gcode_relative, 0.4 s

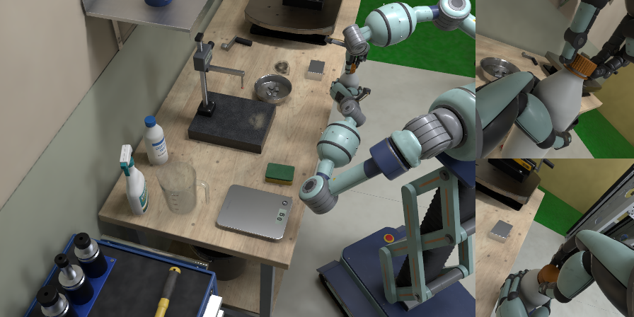R 501 121 247, 0 0 -100, 55 -84 0, 25, tips 23 23 124, 22 66 126, 6 60 124, -10 43 56. L 512 103 145, 40 -83 -39, -91 -42 -4, 45, tips 19 -13 124, 20 -72 124, 4 -74 124, -13 -78 121. Camera -519 1076 1362, 58 -28 -76, -46 -89 -2

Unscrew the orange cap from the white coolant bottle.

T1 G91 G1 X2.6 Y3.5 Z0.0 A0.1 B0.1 C12.1 S10.3
T1 M100 (thumb) -3.5 -0.4 0.0
T2 G91 G1 X0.0 Y0.0 Z0.0 A0.0 B0.0 C0.0 S29.7
T2 M100 (thumb) -1.5 -0.1 0.0
